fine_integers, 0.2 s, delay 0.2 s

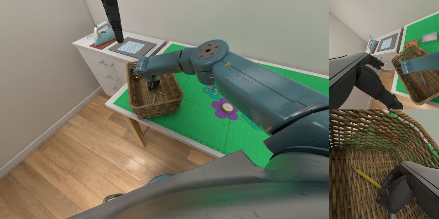R 633 -113 6, -4 19 -98, 59 -79 -17, 0, tips 18 36 106, 19 53 108, 7 44 64. L 462 -14 401, 0 0 -100, -100 0 0, 96, tips 15 12 123, 21 -106 124, 4 -106 125. Camera 134 -23 498, 55 -18 -81, -32 -95 0
63287,-11272,590,-28042,-9128,-339,0,1762,3612,10620,1934,5254,10798,672,4450,6396,46188,-1429,40108,22212,-22211,3,9600,1518,1198,12310,2119,-10566,12424,409,-10620,12529

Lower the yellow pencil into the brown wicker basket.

63291,-11274,779,-28035,-9126,-329,27,1756,3345,10633,1917,5417,10820,674,4452,6387,46198,-1416,40105,22200,-22221,2,9600,1518,1198,12310,2119,-10567,12424,409,-10620,12529
